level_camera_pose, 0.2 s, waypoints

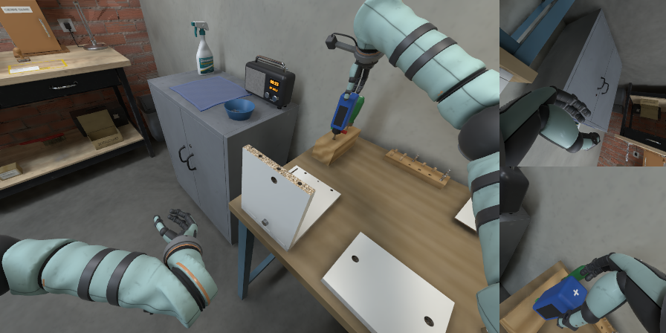R 301 209 551, 0 100 0, 64 0 77, 65, tips 12 0 105, 18 79 106, 4 78 106. L -176 399 250, -80 1 60, -49 -59 -64, 26, tips 13 -20 104, 20 -58 105, 5 -59 106. Base. Head -14 32. Camera 440, 3 68 73, 100 -4 0
R575552388500600500564500577065t500500500i500500500m500500500 L456600312420501560451441436026t500500500i500500500m500500500 B500500500 E500500

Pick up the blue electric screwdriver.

R575558388500600500564500577065t500501500
